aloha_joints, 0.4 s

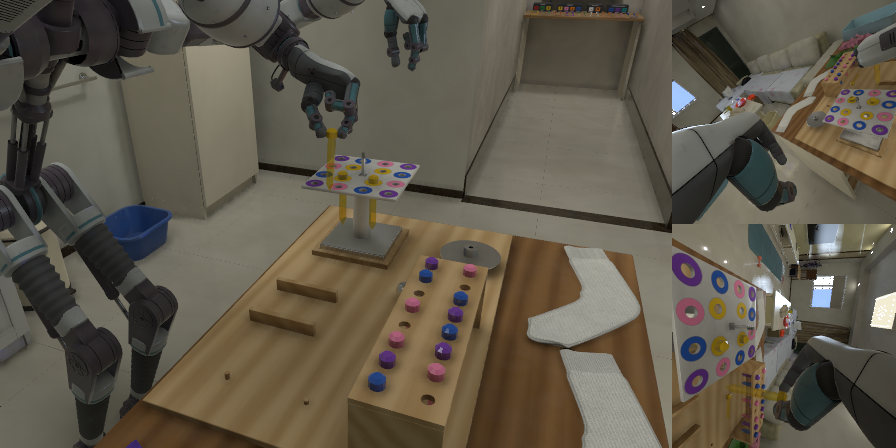R joints 145 6 -114 112 54 -100 58, 688 65 297, 37 -75 -54, 90 45 0, 6, tips 22 39 153, 24 74 155, 9 55 79. L joints 84 78 -32 105 90 -77 -2, 672 483 346, 1 0 -100, -91 42 0, 17, tips 22 -32 153, 23 -85 155, 9 -54 93. Torso joints 410. Base. Camera 1095 -751 571, -39 80 -45, 90 44 -1
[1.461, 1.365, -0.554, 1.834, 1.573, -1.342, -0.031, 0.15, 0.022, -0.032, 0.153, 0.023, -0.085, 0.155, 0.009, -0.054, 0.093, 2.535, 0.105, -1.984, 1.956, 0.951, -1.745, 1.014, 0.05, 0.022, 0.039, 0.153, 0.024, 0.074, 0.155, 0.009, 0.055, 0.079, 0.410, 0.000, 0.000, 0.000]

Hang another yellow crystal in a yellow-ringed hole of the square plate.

[1.462, 1.361, -0.555, 1.832, 1.571, -1.343, -0.030, 0.14, 0.022, -0.032, 0.153, 0.023, -0.085, 0.155, 0.009, -0.054, 0.093, 2.465, -0.070, -1.863, 1.671, 0.925, -1.774, 0.839, 0.00, 0.023, 0.051, 0.150, 0.026, 0.063, 0.151, 0.009, 0.055, 0.080, 0.410, 0.000, 0.000, 0.000]
